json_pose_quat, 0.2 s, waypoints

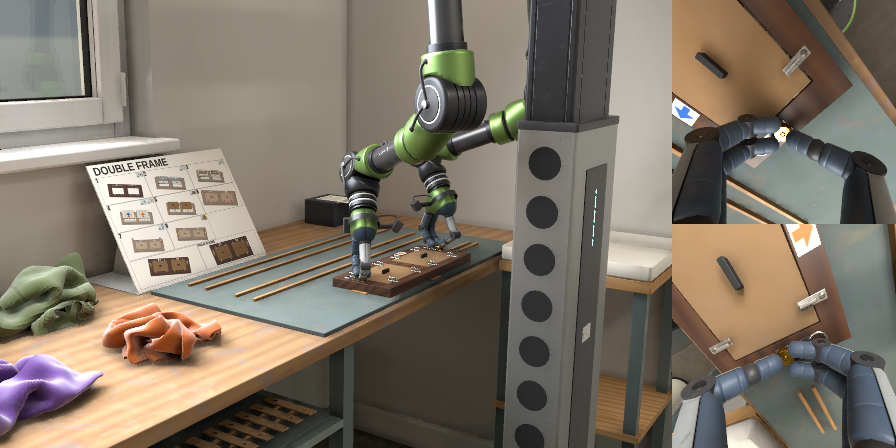R 249 -167 35, 0 0 -100, 93 -36 0, 5, tips 0 -10 127, 12 12 130, -12 12 131. L 248 178 35, 1 0 -100, -63 78 -1, 5, tips 0 10 127, 12 -12 131, -12 -11 131. Base. Camera -673 1575 508, 57 -80 -21, -82 -58 0
{"right": {"position": [0.249, -0.167, 0.035], "rotation": [0.003, 0.825, 0.564, 0.000], "gripper": 0.005, "thumb": [0.000, -0.010, 0.127], "index": [0.012, 0.012, 0.130], "middle": [-0.012, 0.012, 0.131]}, "left": {"position": [0.248, 0.178, 0.035], "rotation": [0.003, -0.333, 0.943, -0.002], "gripper": 0.005, "thumb": [0.000, 0.010, 0.127], "index": [0.012, -0.012, 0.131], "middle": [-0.012, -0.011, 0.131]}, "base": [0.000, 0.000, 0.000]}

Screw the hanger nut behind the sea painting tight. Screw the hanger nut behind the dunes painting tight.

{"right": {"position": [0.249, -0.166, 0.034], "rotation": [0.000, 0.969, 0.248, -0.001], "gripper": 0.000, "thumb": [0.000, 0.000, 0.120], "index": [0.012, 0.002, 0.125], "middle": [-0.012, 0.002, 0.124]}, "left": {"position": [0.249, 0.178, 0.033], "rotation": [0.000, 0.010, 1.000, 0.001], "gripper": 0.001, "thumb": [0.000, -0.001, 0.122], "index": [0.012, 0.002, 0.123], "middle": [-0.012, 0.000, 0.124]}}
